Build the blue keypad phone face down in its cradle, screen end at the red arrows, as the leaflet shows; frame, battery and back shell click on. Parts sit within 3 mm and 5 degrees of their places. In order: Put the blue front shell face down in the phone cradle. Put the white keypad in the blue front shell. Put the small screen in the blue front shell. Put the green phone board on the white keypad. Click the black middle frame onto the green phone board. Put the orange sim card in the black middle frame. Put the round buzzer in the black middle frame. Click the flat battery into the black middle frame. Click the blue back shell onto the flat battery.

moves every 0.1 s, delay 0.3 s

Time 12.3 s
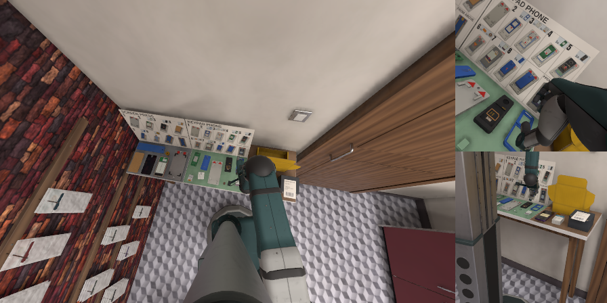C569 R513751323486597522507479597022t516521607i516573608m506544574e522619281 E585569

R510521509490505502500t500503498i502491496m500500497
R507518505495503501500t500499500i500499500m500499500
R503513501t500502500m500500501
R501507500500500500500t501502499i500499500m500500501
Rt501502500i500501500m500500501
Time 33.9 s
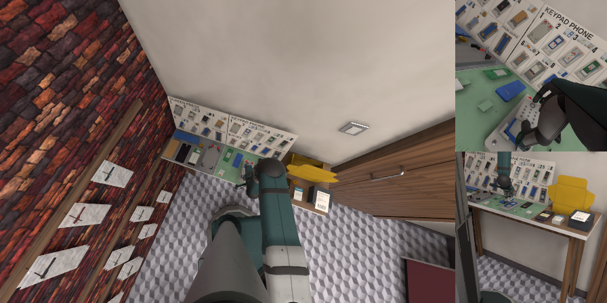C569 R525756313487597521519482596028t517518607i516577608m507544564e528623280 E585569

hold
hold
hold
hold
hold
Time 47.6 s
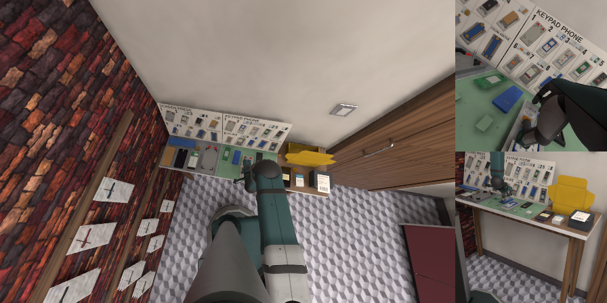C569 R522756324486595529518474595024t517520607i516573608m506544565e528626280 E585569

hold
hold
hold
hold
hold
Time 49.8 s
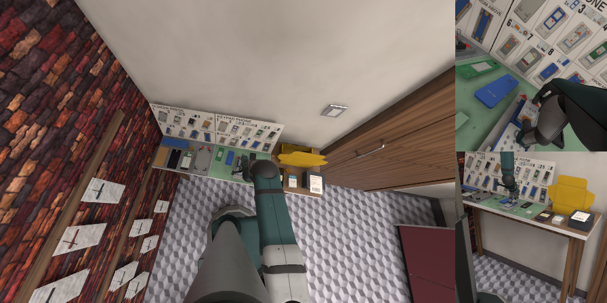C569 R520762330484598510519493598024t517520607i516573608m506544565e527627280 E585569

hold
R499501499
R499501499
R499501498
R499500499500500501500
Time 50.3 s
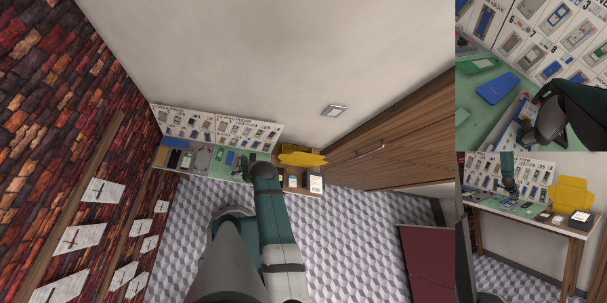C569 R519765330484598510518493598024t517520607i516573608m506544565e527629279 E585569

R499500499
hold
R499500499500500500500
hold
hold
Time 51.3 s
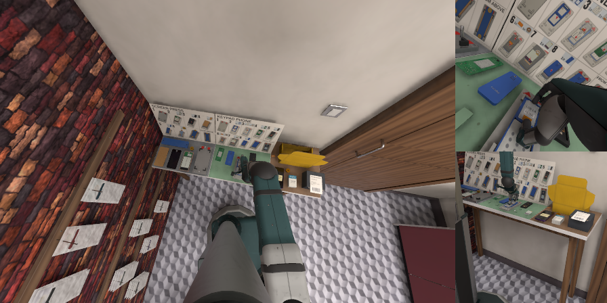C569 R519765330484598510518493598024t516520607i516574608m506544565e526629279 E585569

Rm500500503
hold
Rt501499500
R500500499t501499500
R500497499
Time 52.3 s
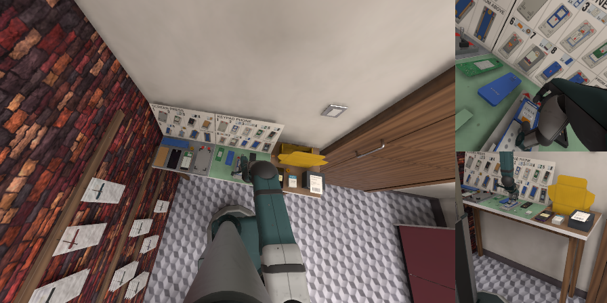C569 R519763330484598510518493598030t516515607i516578608m506543568e526627280 E585569

Rm500500502
hold
R500500500m500500501
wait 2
R498492506503501501500
R496484513506502503500
R494485521510503504500
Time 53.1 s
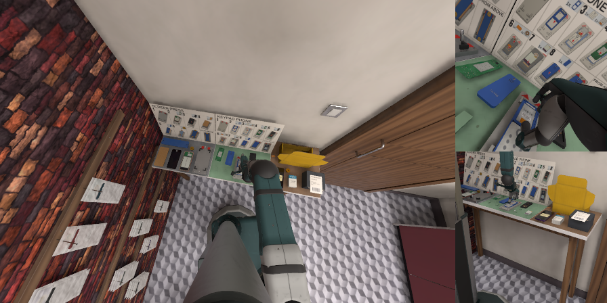C569 R519762330484598510518493598029t516516607i516578608m506543574e526626280 E585569

R493490526512503505500
R495495518509502504500
R498499506
hold
hold
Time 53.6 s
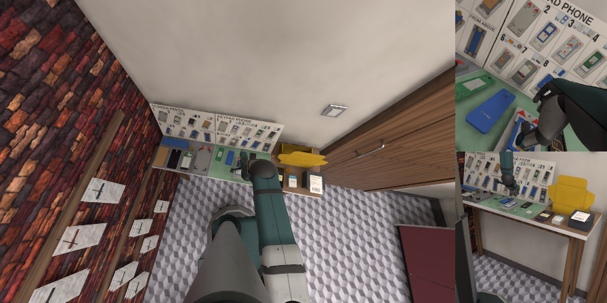C569 R516756340479595525523480595029t516516607i516578608m506543574e525627280 E585569

B499500500
B491500500
B477500500
B462500500
B451500500
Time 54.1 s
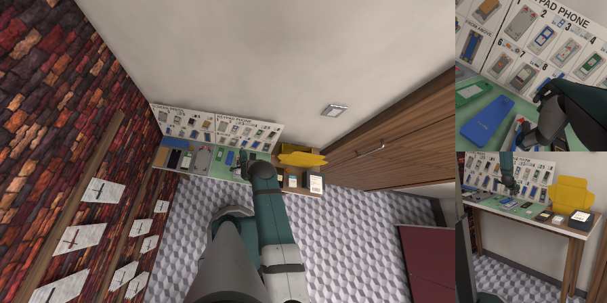C569 R516756341478594526523479595029t516516607i516578608m506543574e524628279 E585569

B447500500
B452500500
B462500500
B476500500
hold
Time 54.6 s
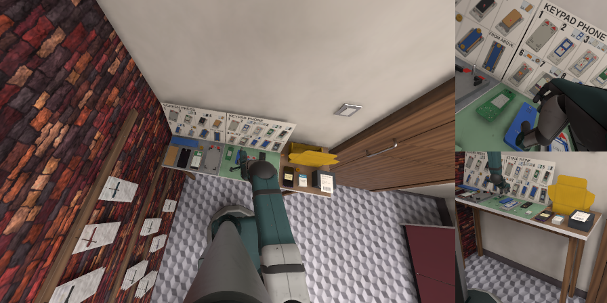C569 R516756341478594526523479595029t516516607i516578608m506543574e524628279 E585569

hold
hold
hold
hold
R496502512494501502500
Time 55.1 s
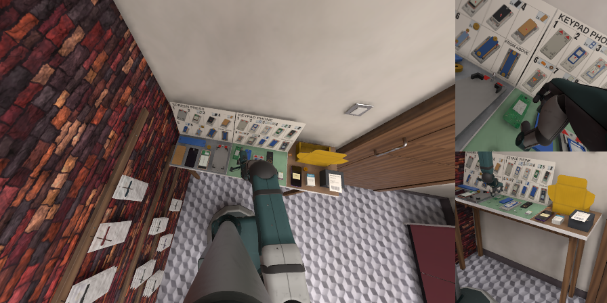C569 R516756340478594526523479595029t516516607i516578608m506543574e525628279 E585569

R493506525487502503500
R491509528486503504500
R492511523488503503500
R496512513493502502500
R500512504
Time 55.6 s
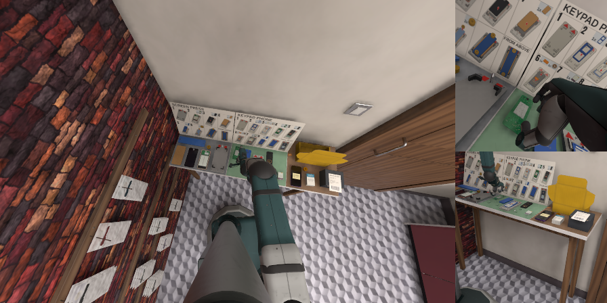C569 R513758347476596515526491596029t516516607i516578608m506543574e524630279 E585569

R501508500
hold
hold
R501500499
hold
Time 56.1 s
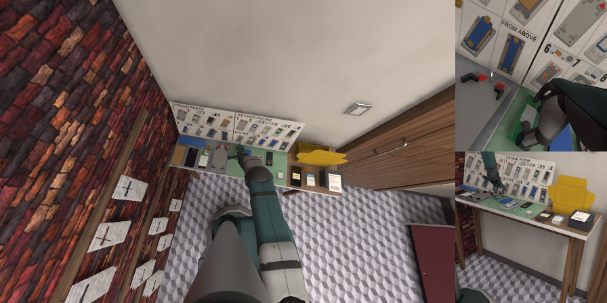C569 R512764352473596508528500596029t516516607i516578608m506543574e523637277 E585569

hold
hold
R501501500
R502503500
hold
R500500500500500500500
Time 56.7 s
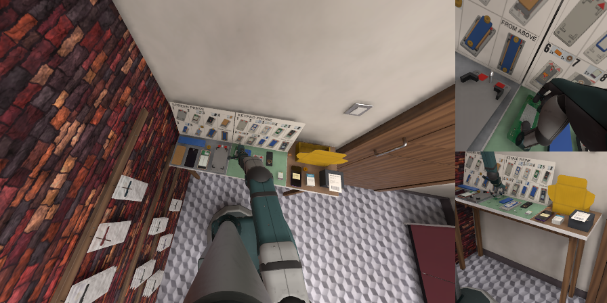C569 R512764351474596508528500596029t516516607i516578608m506543574e524637277 E585569

R500499501
hold
hold
R500496499
R500493499
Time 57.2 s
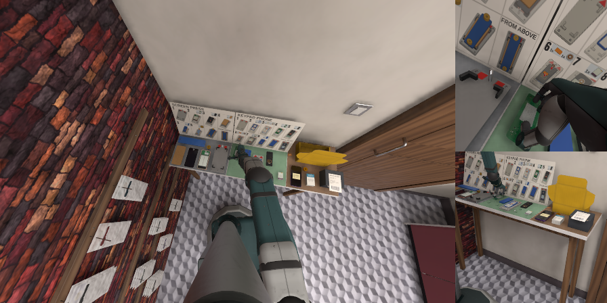C569 R512765352474596508528500596029t516516607i516578608m506543574e524638277 E585569

R500494500
hold
hold
hold
hold
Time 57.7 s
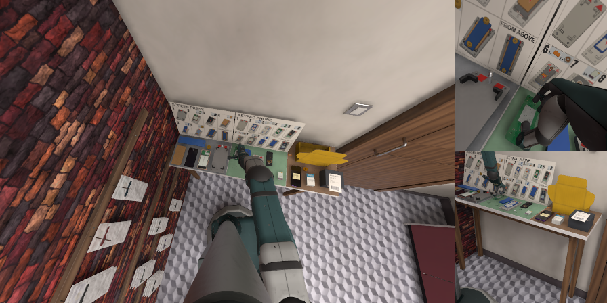C569 R512763351474596508528500596029t516516607i516578608m506543574e524635278 E585569

R500499500e500499501
Re500498503
Re500497504
Re500497504
Re500497504
Re500497504
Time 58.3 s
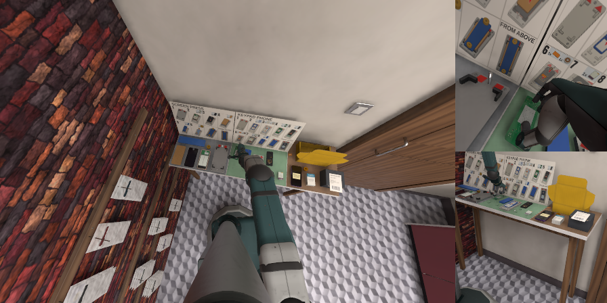C569 R512760351474596508528500596029t516516607i516578608m506543574e524632279 E585569

Re500497504
Re500497504
Re500498503
Re500498502
Re499498502
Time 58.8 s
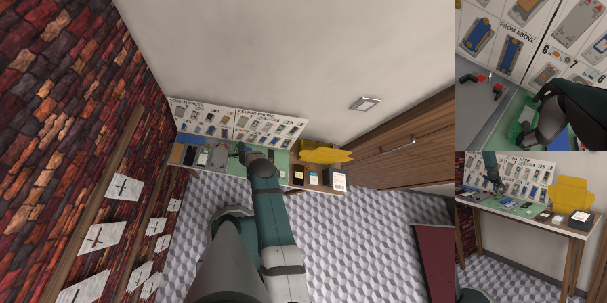C569 R512750351474596508528500596029t516516607i516578608m506543574e524621281 E585569

Re499499502
Re499499501
Re499499501
Re499500501
Re499500501
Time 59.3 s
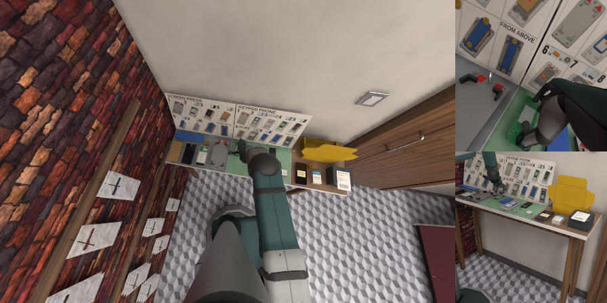C569 R512742352474596508528500596029t516516607i516578608m506543574e524612281 E585569

hold
hold
hold
hold
hold
hold
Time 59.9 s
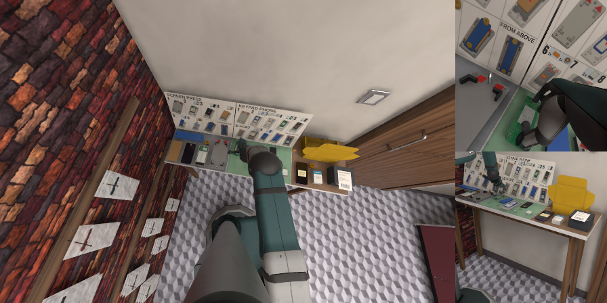C569 R512740352474596508528500596029t516516607i516578608m506543574e524611281 E585569

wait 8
R501505500
R501509500
R501509500
R501508500
R501507499
R501505499
R500503500
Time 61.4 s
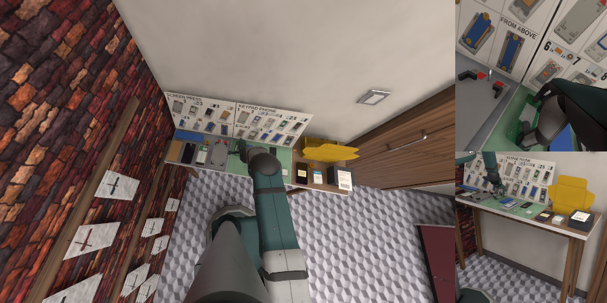C569 R513743352474596508528500596029t516516607i516578608m506543574e524615281 E585569

hold
Rt499500500i500499500
hold
Ri500499499
hold
Rt500506500i501494500
Ri501490501
R500501500i501495501
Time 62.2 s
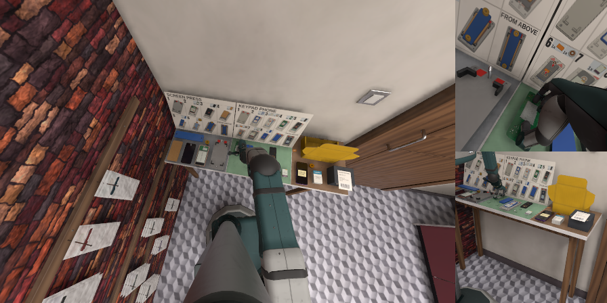C569 R513745352474596508529500596028t516517607i516576607m506543574e524616281 E585569

R500500499t500501500i499503500
Rt500500499i500498498
R500501499t500502499i501495498m500500497
hold
Rt500504499i501495499m500500497
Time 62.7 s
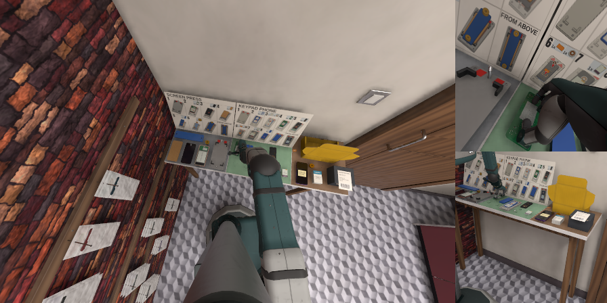C569 R513745352474596508528500596022t516521607i516573608m506543574e524616281 E585569

Rm500500497
Rm500500497
Ri500494498m500500497
R500501500
Rm500500497
hold
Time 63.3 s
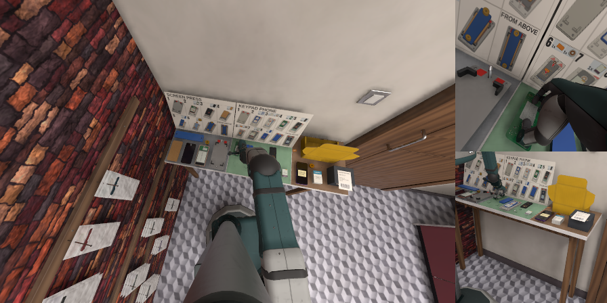C569 R513745352474596508528500596022t517520607i517572608m506543569e524616281 E585569

Rm500500497
R500499500
R500497500
R501493500m500501498
R501486499
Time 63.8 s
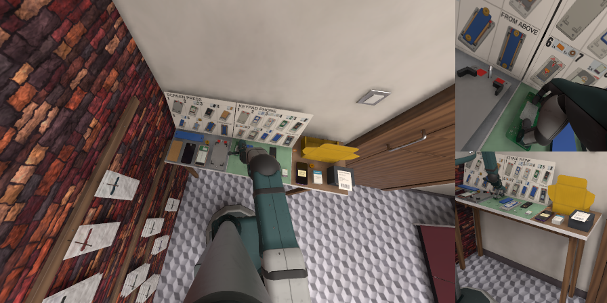C569 R513745352474596508528500596022t517520607i517572608m506543564e524616281 E585569

R500480498501500500500
R500479490504497498500
R501482480508493495500
R501487473510492493500
R501491470512492493500
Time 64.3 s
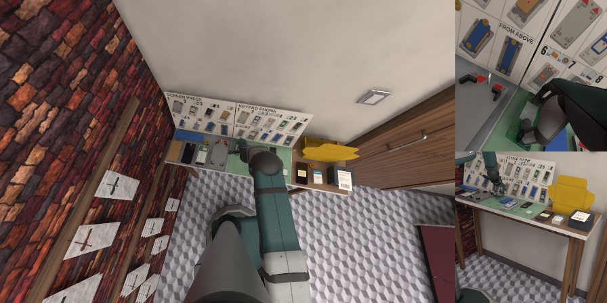C569 R513737350475596510527497596023t517520607i517572608m506544563e524607281 E585569

R501493468513493494500
R501494470512494494500
R500496481507496496500
hold
R499501499t500503499i501495499m500501500
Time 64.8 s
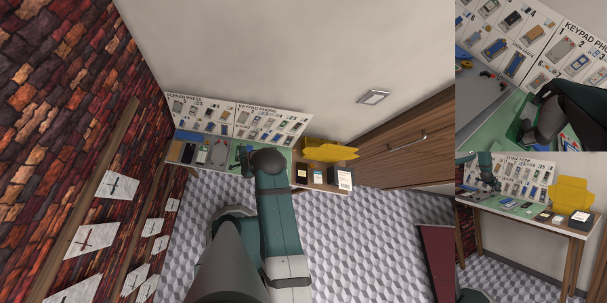C569 R514732335484595528512474596023t517520607i517572608m506544563e524602281 E585569

Rt500501499i501496499m500500502
Rm500500503
Ri500497499m500499504
B504500500
B515500500
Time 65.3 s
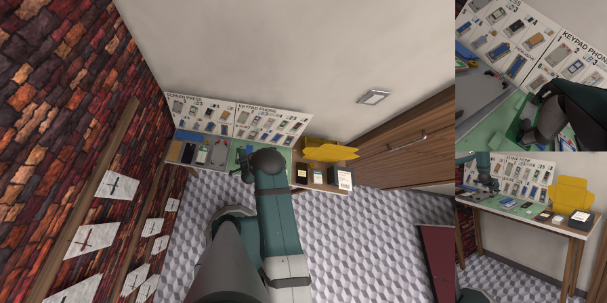C569 R514731333485594530511472595023t517520607i517572608m506544564e523603281 E585569

B529500500
B543500500
B553500500
B557500500
B555500500
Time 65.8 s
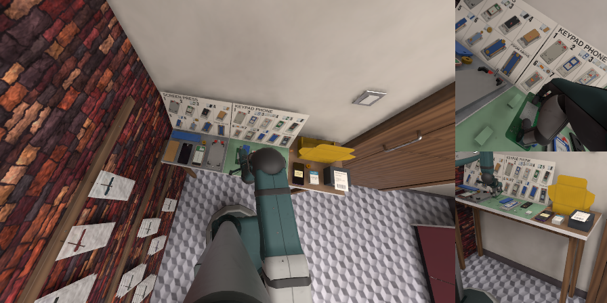C569 R515731333485594529511472595023t517520607i517572608m506544567e524603281 E585569

B550500500
B540500501
B525500500
B510500500
hold
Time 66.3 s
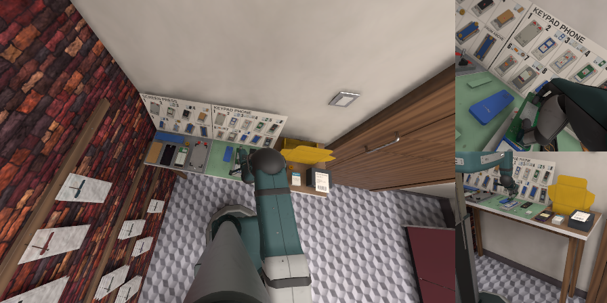C569 R514732333485594529511472595023t517520607i517572608m506544567e522603281 E585569

hold
hold
hold
hold
hold
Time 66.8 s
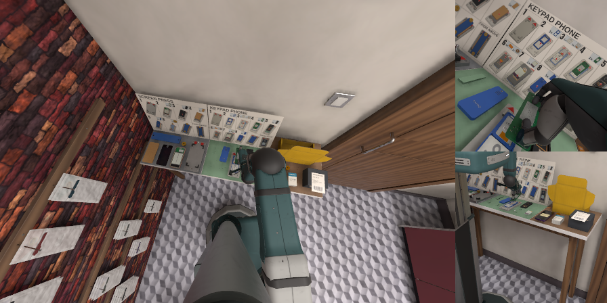C569 R514732333485594529511472595023t517520607i517572608m506544567e523603281 E585569

R497502493494501501500
R494505486488502503500
R492506484485502504500
R492506484485503503500
R493508485486504504500
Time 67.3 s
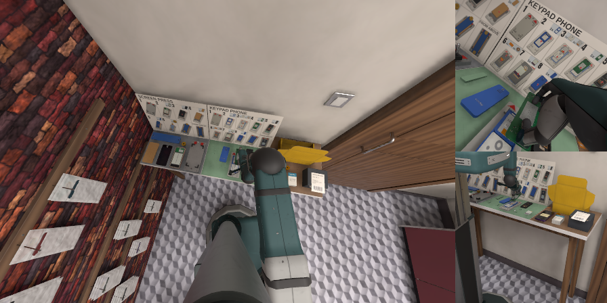C569 R513733330483596521512480597023t517520607i517572608m506544567e522601281 E585569

R494510486487504504500t499502500i501496499
R496511492492502502500t499502499
R498511497t499503499i501495498m500500499
R500508499i500496499
R500503500500500500500t499502499i500497499
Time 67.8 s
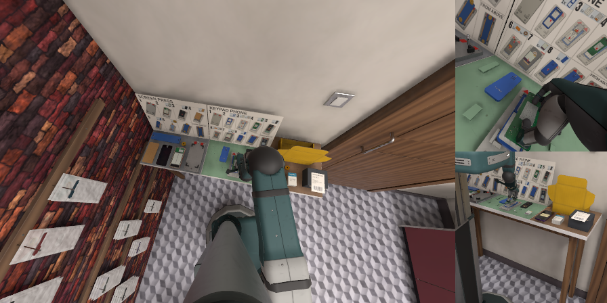C569 R509738322478598500519504598023t517520607i517572608m506544567e520599280 E585569

Rm500500501
hold
Rt500501499
hold
hold
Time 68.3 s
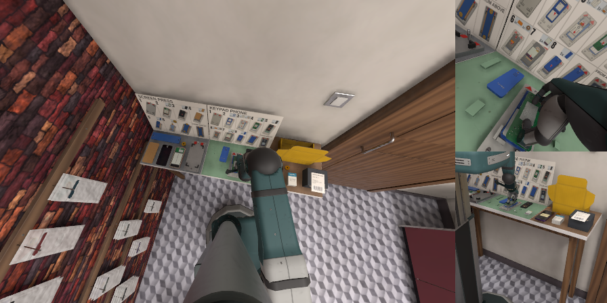C569 R509740322478598500519504598023t516520607i517572608m506544567e520601281 E585569

R499502500500501501500
R498504501500502502500
R498505500
R499504499
R500502500
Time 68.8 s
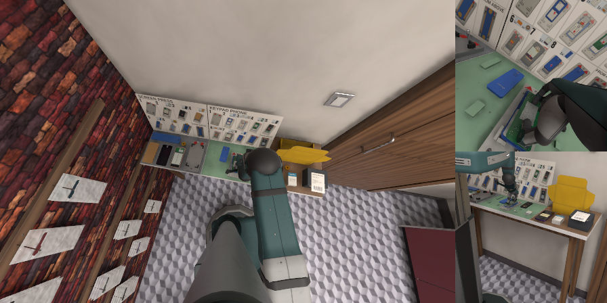C569 R509741323477597500520504598023t516520607i517572608m506544567e520602281 E585569

R500501502
R499500502
R499500502
R499500501
R500501500
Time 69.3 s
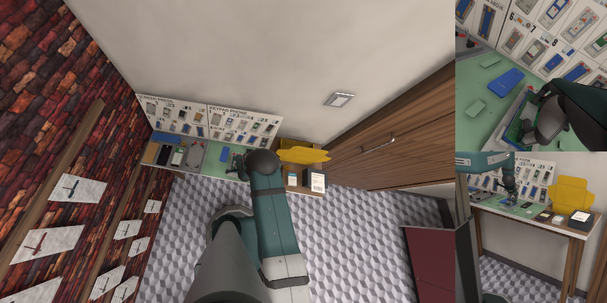C569 R508742323477597500520505598023t516520607i517572608m506544567e520603281 E585569

hold
hold
hold
Rt500501500i500498500
Rt499500500i500499500
